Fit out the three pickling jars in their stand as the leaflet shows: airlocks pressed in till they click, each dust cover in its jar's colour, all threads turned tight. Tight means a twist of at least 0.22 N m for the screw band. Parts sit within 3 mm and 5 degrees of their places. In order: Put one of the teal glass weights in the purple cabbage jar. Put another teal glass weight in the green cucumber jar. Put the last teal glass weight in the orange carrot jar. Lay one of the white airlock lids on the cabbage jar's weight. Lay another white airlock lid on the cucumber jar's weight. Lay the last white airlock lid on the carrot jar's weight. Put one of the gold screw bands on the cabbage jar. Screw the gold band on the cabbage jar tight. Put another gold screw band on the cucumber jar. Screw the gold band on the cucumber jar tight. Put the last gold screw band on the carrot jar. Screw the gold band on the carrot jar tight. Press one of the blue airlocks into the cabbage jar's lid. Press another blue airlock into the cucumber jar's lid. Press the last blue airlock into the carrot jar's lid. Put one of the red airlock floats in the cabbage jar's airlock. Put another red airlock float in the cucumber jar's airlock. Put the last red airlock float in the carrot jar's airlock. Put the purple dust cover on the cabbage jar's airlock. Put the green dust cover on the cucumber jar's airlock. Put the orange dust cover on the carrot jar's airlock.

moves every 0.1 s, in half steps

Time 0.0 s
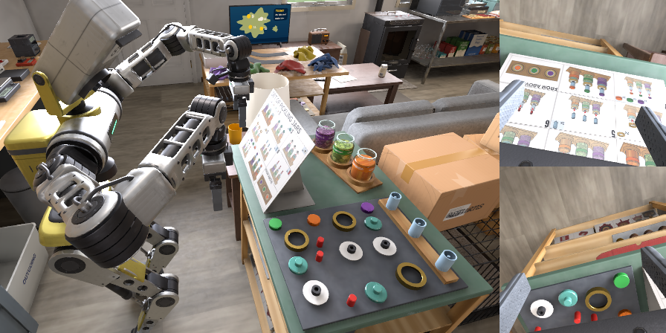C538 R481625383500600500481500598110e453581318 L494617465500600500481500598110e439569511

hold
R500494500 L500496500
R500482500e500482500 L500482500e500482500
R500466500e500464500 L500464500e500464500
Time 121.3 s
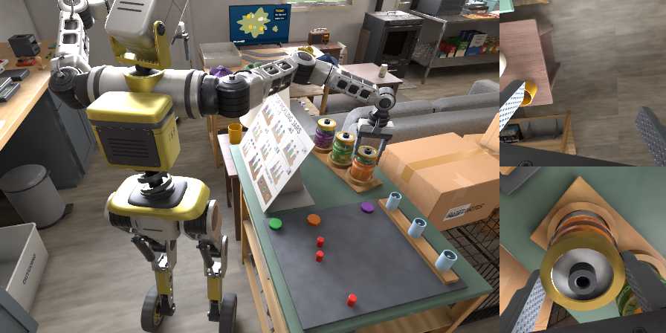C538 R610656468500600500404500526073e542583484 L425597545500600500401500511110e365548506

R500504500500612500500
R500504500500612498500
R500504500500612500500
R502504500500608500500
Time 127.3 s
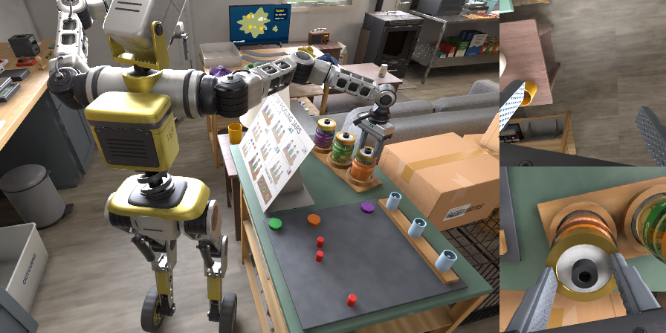C538 R610654468500600500454500589054e542583485 L425596545501600500401500511110e365548507

R502504502
R502486502
R504466499
R505456487
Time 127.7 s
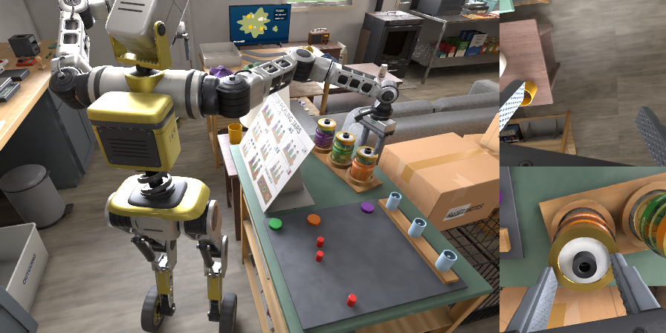C538 R610649468500600500456500590054e542581485 L426596545500600500401500511110e365548506

R512460471500498500500
R522476440500494500500
R528490417500492500496
R528508400500490500500
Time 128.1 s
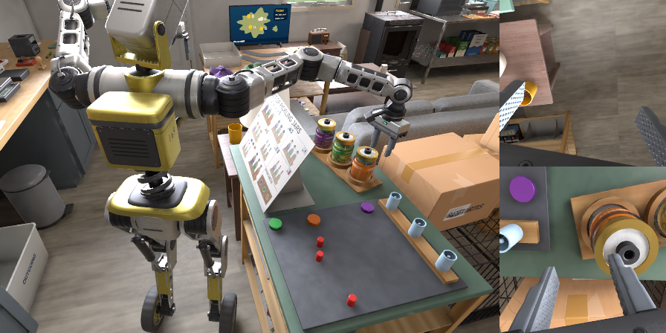C538 R614644456500600500452500588050e547578479 L426596545500600500401500511110e365548506

R528526398500488500500
R526542399500490500500
R523552403500490498500
R518558417500490498500
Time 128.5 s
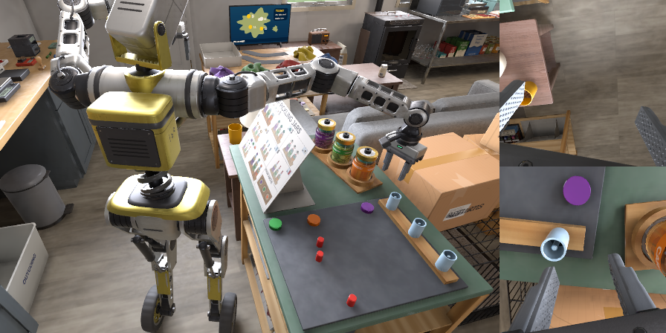C538 R619652435500600500445500584050e556582466 L426596545500600500401500511110e365548506

R515558432500490500500
R512548457
R508536480500498498500
R503520495
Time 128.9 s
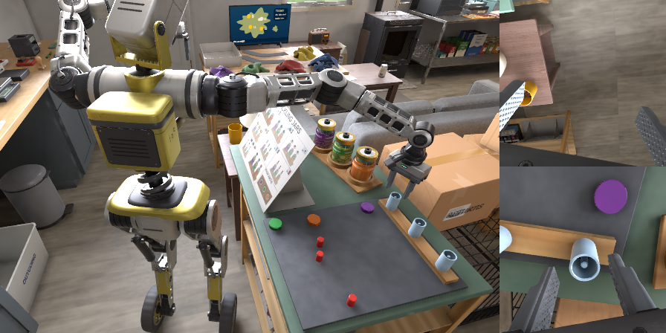C538 R622663425500600500441500581050e561587457 L426596545500600500401500511110e365548506

hold
hold
R507512505
R512526510
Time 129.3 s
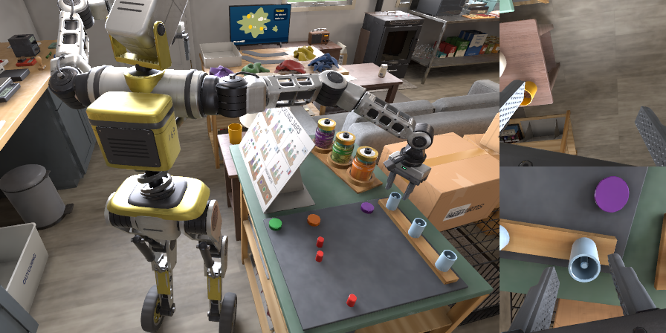C538 R623665425501600500441500581050e561588456 L425596545500600500401500511110e365548506

R509534506
R505534503
R502534502
R500530500
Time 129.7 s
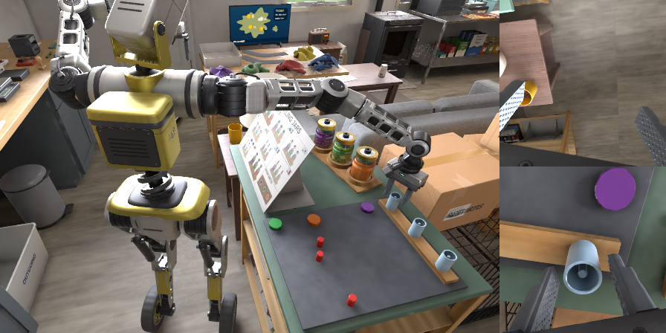C538 R624672426500600500441500581050e561592453 L426596545500600500401500511110e365548506

R500518500
R500506500
hold
R500500500500500500460
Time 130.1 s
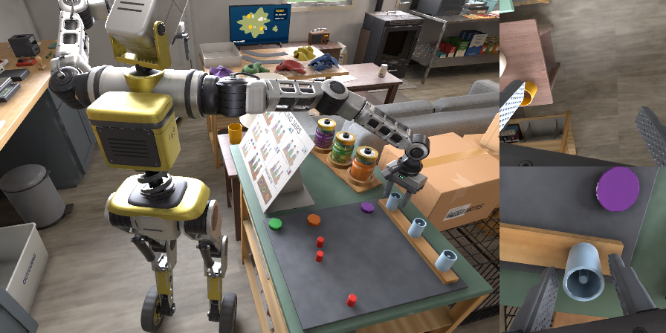C538 R624674426501600500442500581050e562593452 L426596545500600500401500511110e365548506

R500500500500500500460
R500500500500500500460
R500500500500500500490
R500500500500500500490
R500500500500500500490
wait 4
R500480500
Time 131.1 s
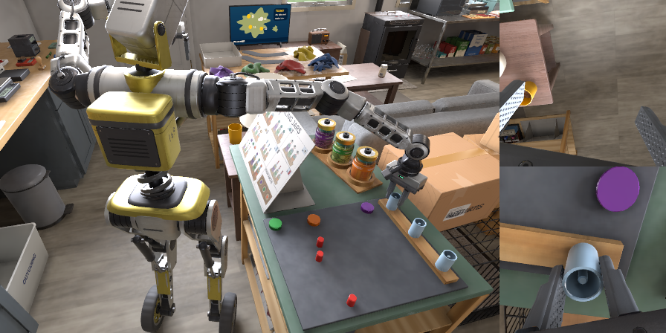C538 R624674426500600500442500581033e562593452 L426596545500600500401500511110e365548506

R496458503
R483452508500498502500
R465452517500494502500
R442448534500488500500
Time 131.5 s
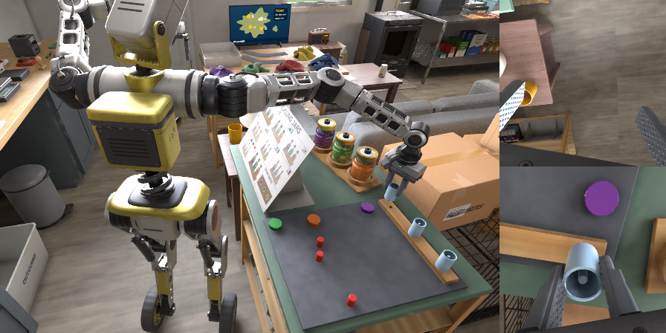C538 R620665428500600501440500580033e560587459 L426596545500600500401500511110e365548506

R423440553498484500500
R416440568498482500500
R416444579500480502500
R422450589500478502500
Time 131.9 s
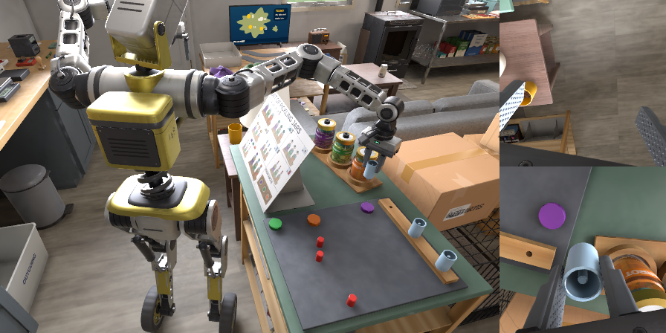C538 R602650444501600501429500570033e546576480 L426596545500600500401500511110e365548506

R430452596498478502500
R437456603498480502500
R443460608500480502500
R452464614500480502500
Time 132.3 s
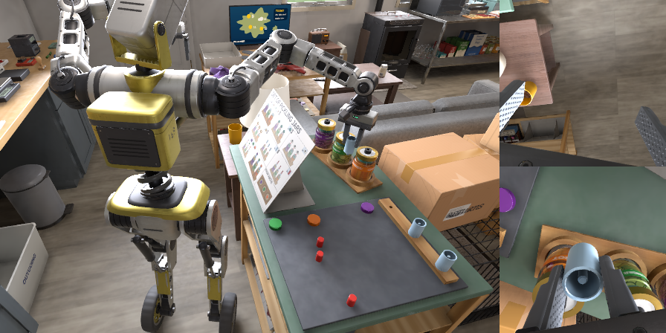C538 R589641466501600500419500558033e527569494 L426596545500600500401500511110e365548507

R459468619500480500500
R468472621500480500500
R476476623500480500500
R485480626500480502500
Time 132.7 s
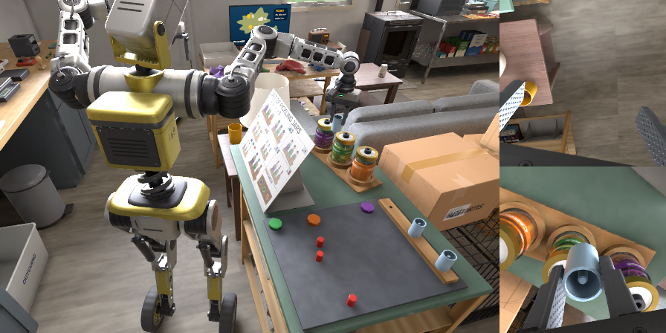C538 R583635492501600500411501546033e513568500 L426597545500600500401500511110e365548506

R491486626502480502500
R498494621502480500500
R504500609502482500500
R508508580
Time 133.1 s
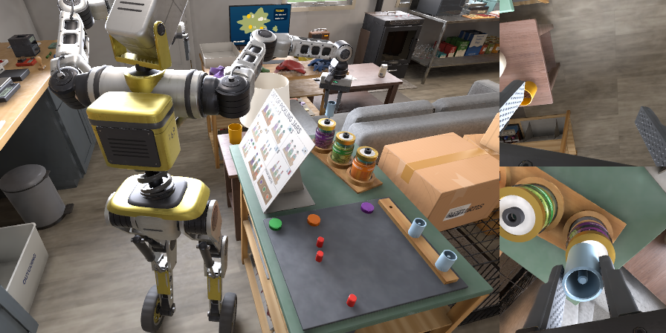C538 R583634517500600500406500533033e512571501 L426597545500600500401500511110e365548506

R508516547502496500500
R504512522
hold
hold
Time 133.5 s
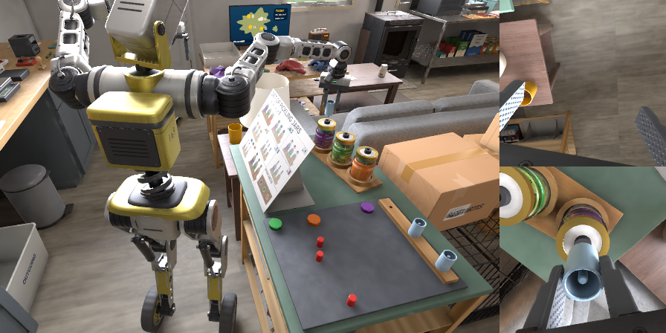C538 R584636521501600501405500533033e515573501 L426596545500600500401500511110e365548506

hold
R502512500
R502522500
R502524500
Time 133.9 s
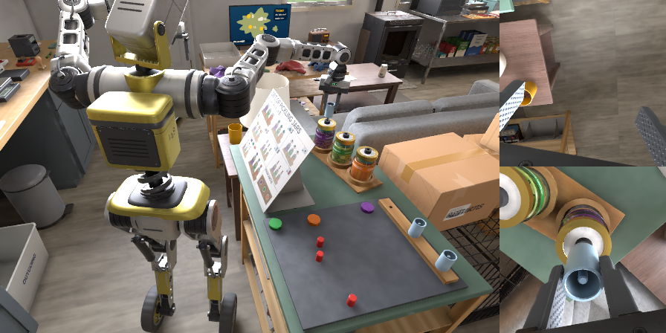C538 R584639521501600501405500533033e515574501 L426597545500600500401500511110e365548506

R500520502
R500518500
R500516500
R500510500
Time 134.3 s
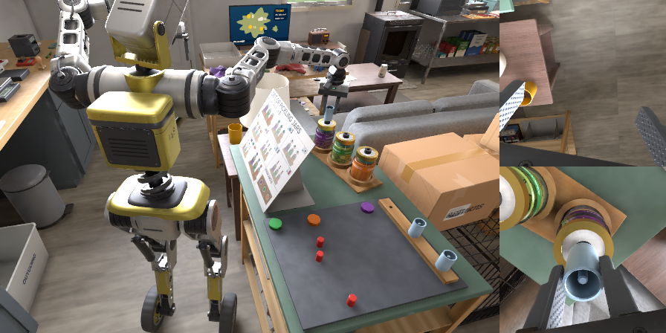C538 R584642521501600501405500533033e515576501 L426597545500600500401500511110e365548506

hold
hold
R500504500
R500510500
R500514500
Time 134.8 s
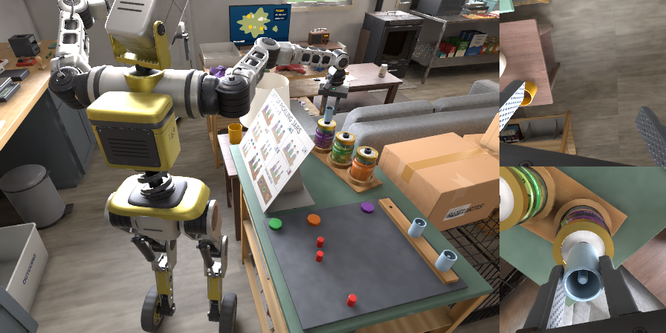C538 R584643521501600501405500533033e515577501 L425596545500600500401500511110e365548507

R500520500
R502524500
R502526500
hold
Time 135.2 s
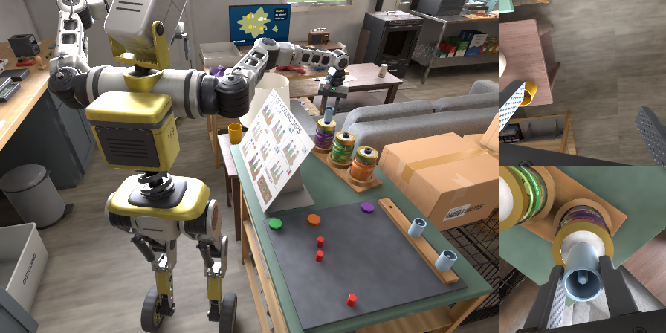C538 R584643521501600501405500532033e516577501 L425596545500600500401500511110e365548507

hold
R502510500
R502498500
R502496500
hold
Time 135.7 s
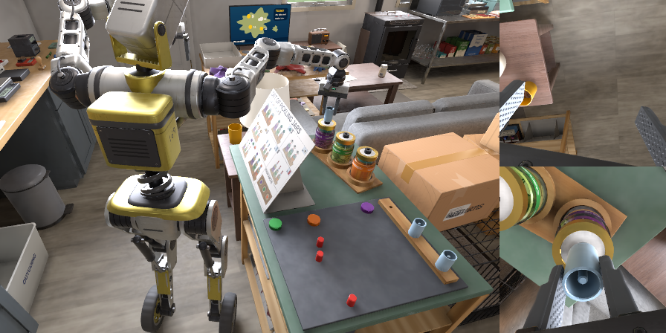C538 R584643521500600501405500532033e515577501 L426597545500600500401500511110e365548507

hold
hold
hold
R500498500500500500511
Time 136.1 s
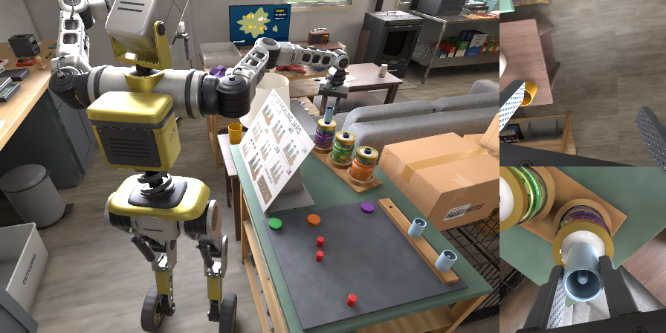C538 R584643521500600501405500532036e515577501 L426596545500600500401500511110e365548506

hold
hold
R500502500
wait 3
R500488500
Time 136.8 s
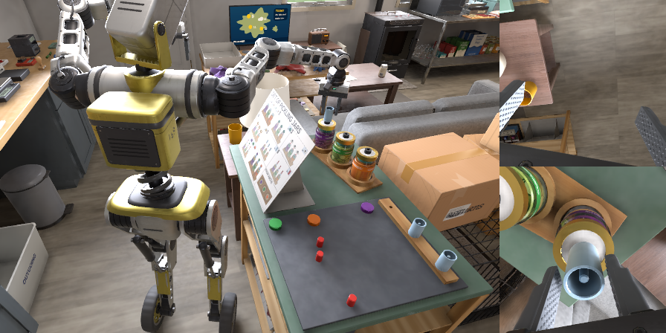C538 R584643521500600501405500532044e515577501 L426597545500600500401500511110e365548506

R500474500
R500462500
R500458498
R503462483498498500500
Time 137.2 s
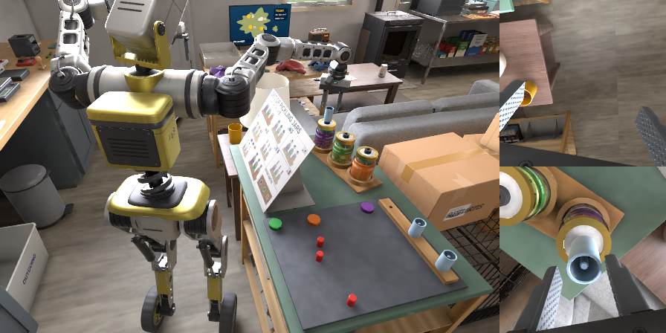C538 R584636521500600501405500533044e515573500 L426597545500600500401500511110e365548507

R507468464498494500500
R519480433498480500500e507474493
R528492406498464500500e516474489
R534504389496456501500
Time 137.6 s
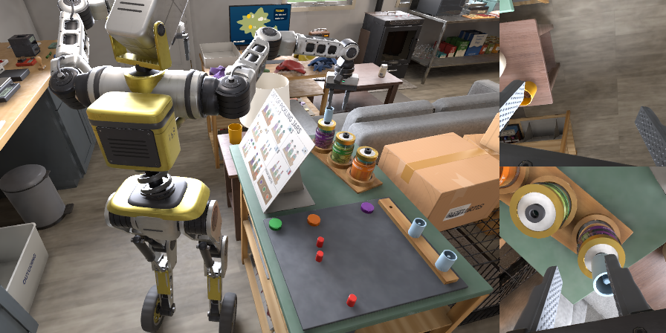C538 R588631508500600499402500518044e516568499 L425597545500600500401500511110e365548506

R537510384494454501503
R539516384494452499500
R539520384496452499500
R542524385496452499500
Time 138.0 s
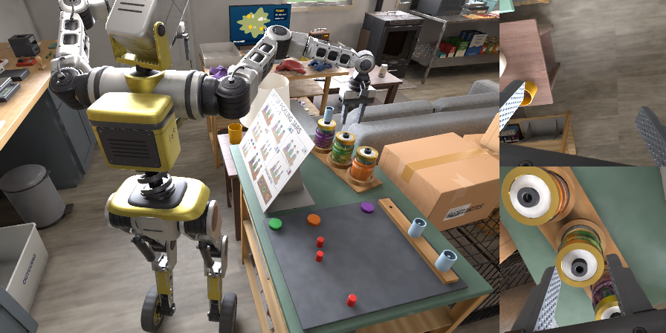C538 R596634483501600496401500484047e525566495 L426596545500600500401500511110e365548506

R544526387494452499500
R544528387494452499500
R545528389495452497503
R545530389497452496500
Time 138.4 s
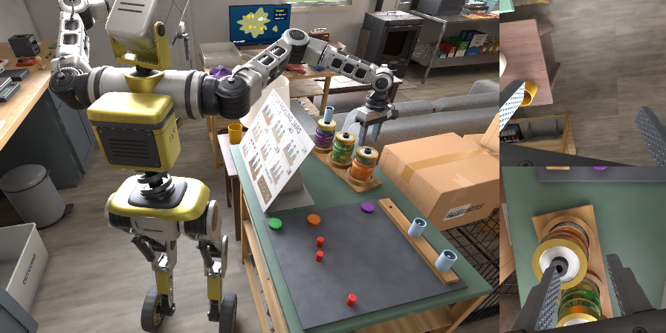C538 R605640458503600494413500451050e537567486 L426597545500600500401500511110e365548506

R547532390495452497500
R547532390495452497500
R547534392497452496500
R550536394497452496500
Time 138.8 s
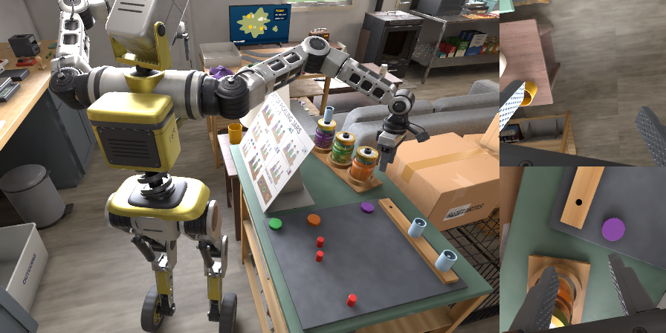C538 R615647435507600493436500424050e551570472 L426597545500600500401500511110e365548506

R550538394497452495500
R550538396497452495500
R548538398499454494500
R547540402499456494500
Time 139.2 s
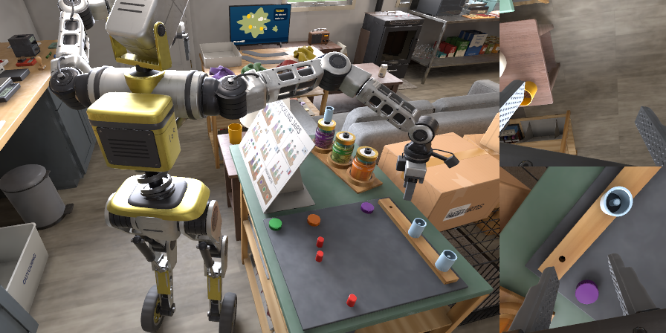C538 R625656412513599495466500406050e562576452 L426597545500600500401500511110e365548506

R543538413499460496500
R532530438499476496500
R521522461500490498500
R511512483
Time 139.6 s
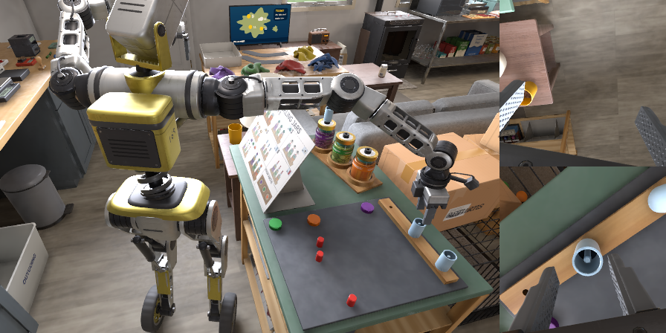C538 R632662398515599498485500401050e565582434 L426596545500600500401500511110e365548506

hold
hold
hold
hold
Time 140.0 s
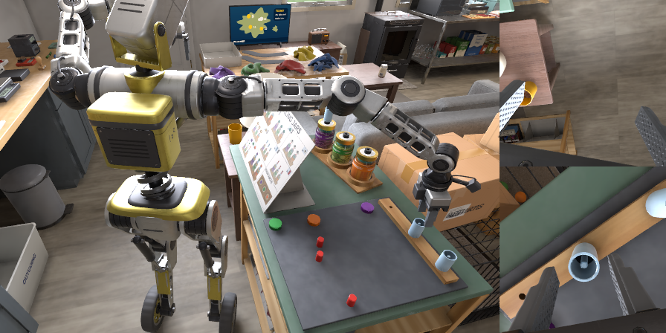C538 R632663397515599497485500401050e565583432 L426597545500600500401500511110e365548506

R494514501
R488526502
R492532502
R498534502
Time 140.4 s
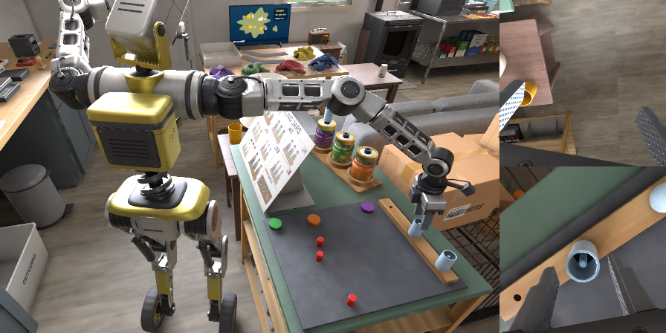C538 R631667398515599498485500401050e565583432 L426597545500600500401500511110e365548506

R502534500
R506530499
R504518499
hold
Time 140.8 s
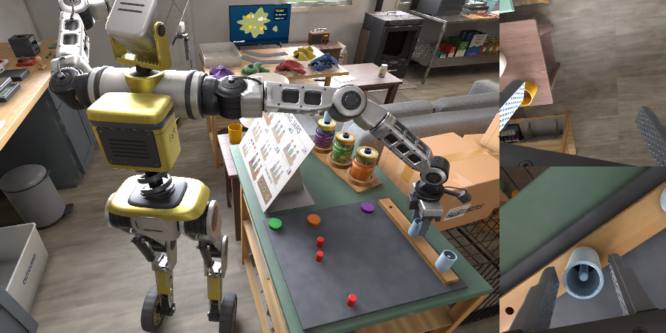C538 R631673397515599497485500401050e565586427 L426596545500600500401500511110e365548506

hold
R500500500500502500460
R500500500500502500460
R500500500500500500460
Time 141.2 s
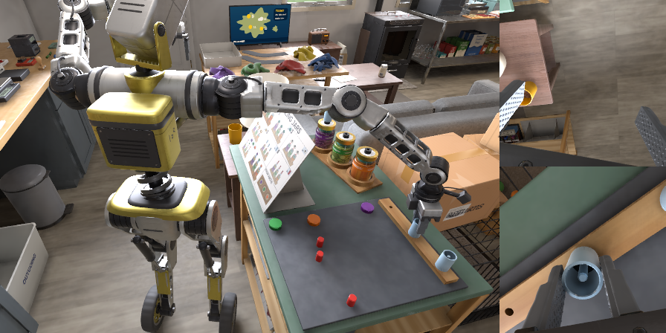C538 R631673397515599497484500401034e565586427 L426597545500600500401500511110e365548506

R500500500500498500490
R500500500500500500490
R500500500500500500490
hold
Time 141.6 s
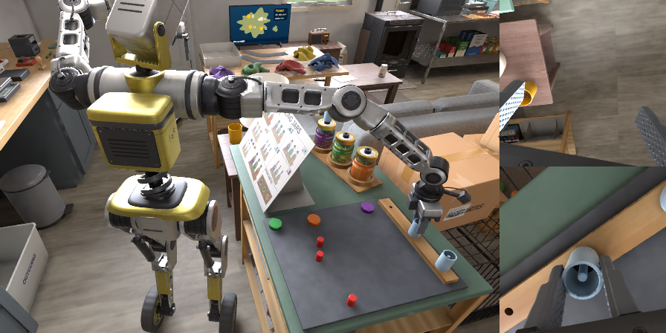C538 R631673397515599497484500401033e565586427 L426597545500600500401500511110e365548506

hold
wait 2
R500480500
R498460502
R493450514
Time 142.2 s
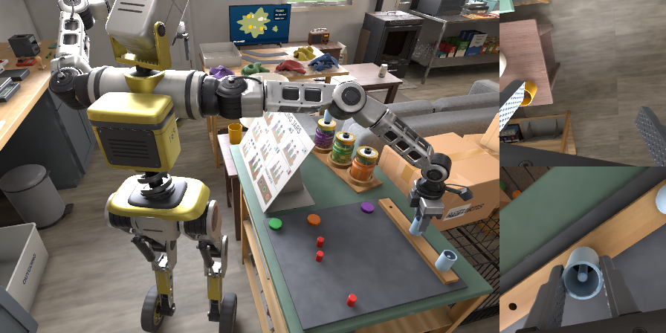C538 R631669397515599497484500401033e565584430 L426596545500600500401500511110e365548506

R485452528
R474444550e488454582
R463434569
R456428585
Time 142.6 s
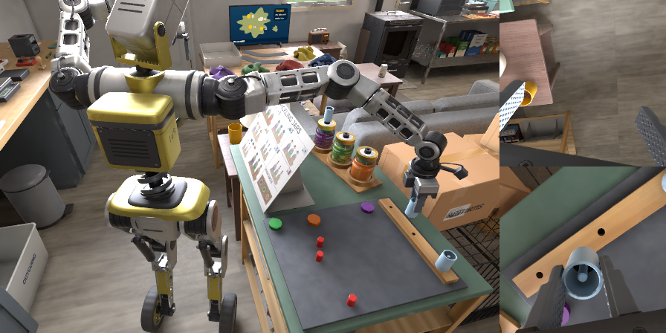C538 R626657408516599498484500401033e563575447 L426596545500600500401500511110e365548506

R453432591
R453438599
R453444601
R454452605
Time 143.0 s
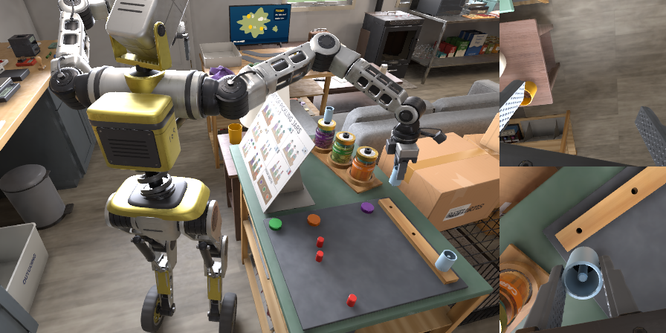C538 R618645425516599497484500401033e552564468 L426596545500600500401500511110e365548506

R457456609
R458462613
R458468613
R460474614
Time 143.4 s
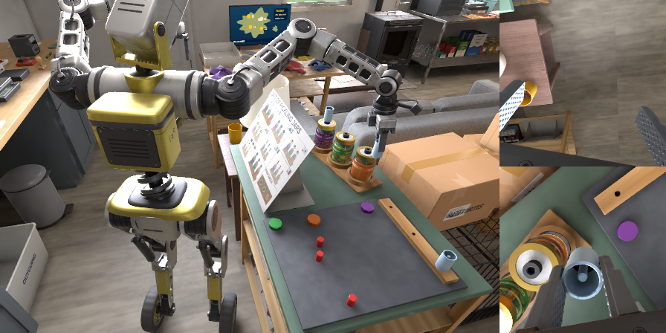C538 R608635452516599497484500401033e537559483 L426597545500600500401500511110e365548506

R463480618
R465488619
R469496619
R472506612
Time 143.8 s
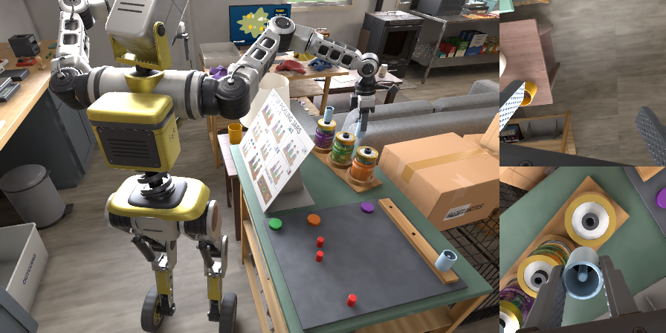C538 R601632477515599497484499401033e524560493 L426597545500600500401500511110e365548506

R478512601
R485516575
R491516547
R497510523
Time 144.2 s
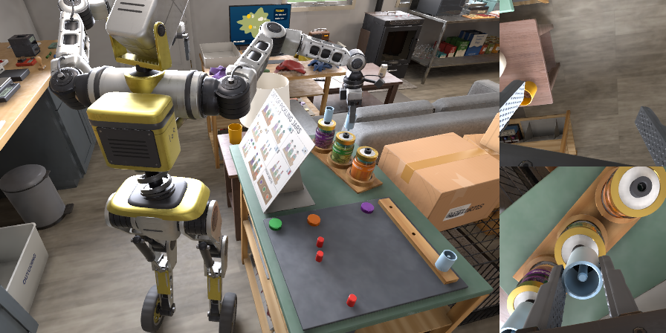C538 R597635494515599497484499401033e518565497 L426597545500600500401500511110e365548506

hold
hold
hold
hold
R500512498
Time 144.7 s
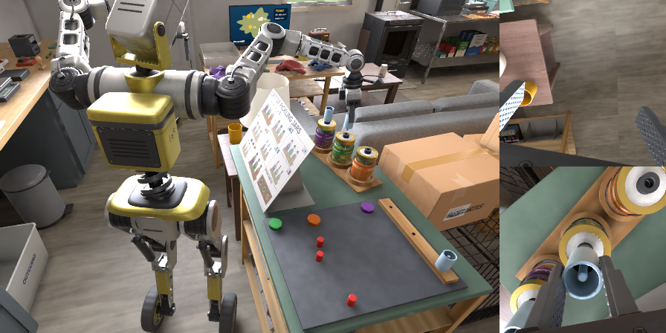C538 R597635495515599497484500401033e518565497 L426597545500600500401500511110e365548506

R500524498
R500526500
R500520500
R500518500
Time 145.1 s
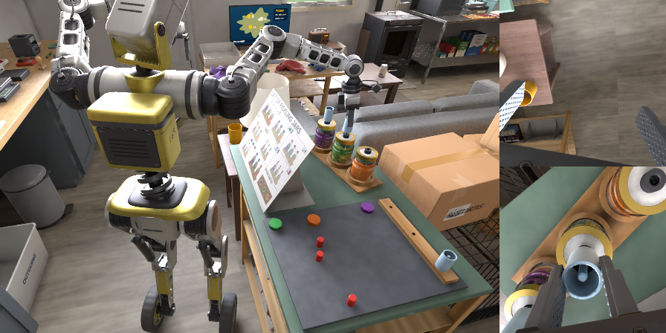C538 R597640495515599497484500401033e519568498 L426597545500600500401500511110e365548506

R500516500
R500510500
hold
hold
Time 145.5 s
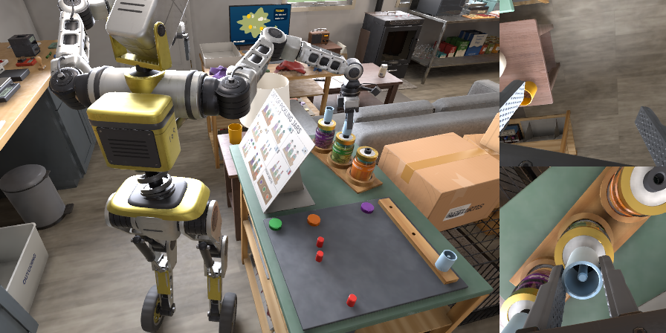C538 R597642495515599497484500401033e519569498 L426597545500600500401500511110e365548506

R500504500
R500510500
R500514500
R500520500
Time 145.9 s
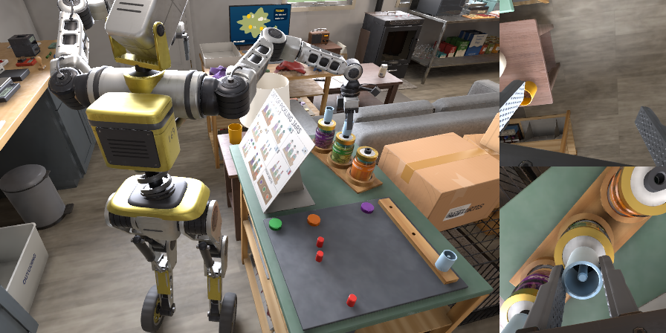C538 R597642495516599497484500401033e519569498 L425596545500600500401500511110e365548506

R500522500
R500524500
R500524500
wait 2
R500510500
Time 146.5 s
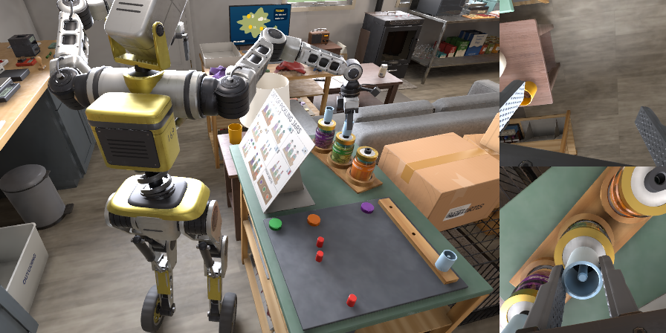C538 R597643495516599498484500401033e520569498 L425597545500600500401500511110e365548506

R500498500
R498496500
hold
hold
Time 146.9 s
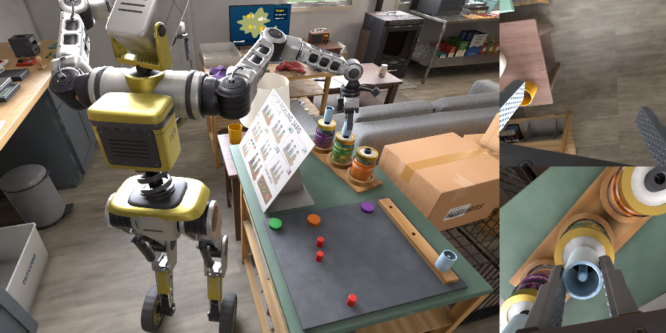C538 R597643495515599497484500401033e519569498 L426597545500600500401500511110e365548506

hold
hold
R500498500500500500511
hold
hold
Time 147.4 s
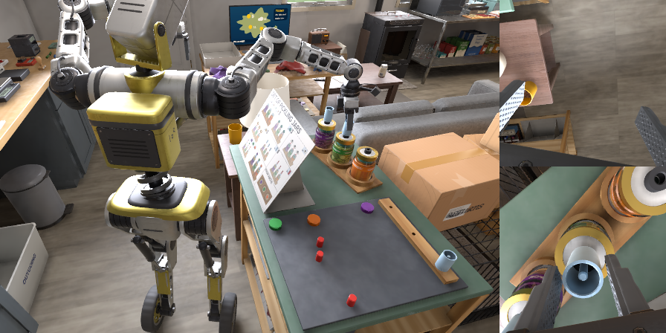C538 R597642495516599497484500401044e519569498 L426596545500600500401500511110e365548506

hold
hold
hold
R500488498
R500474500
